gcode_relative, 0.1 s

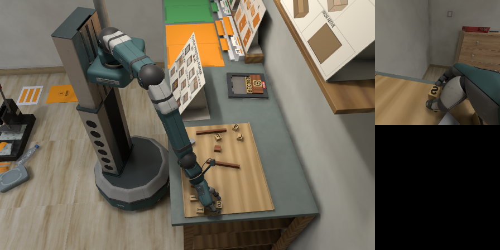R 652 -455 29, 61 11 -78, 18 -98 0, 26, tips 15 18 124, 15 76 126, 6 43 74. Base. Camera 642 -982 1172, -15 62 -77, 97 24 0

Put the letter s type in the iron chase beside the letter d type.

G91 G1 X0.0 Y0.0 Z0.0 A0.0 B0.0 C0.0 S17.8
M100 (thumb) 0.5 3.1 0.0
M100 (index) 0.0 -3.5 -0.5
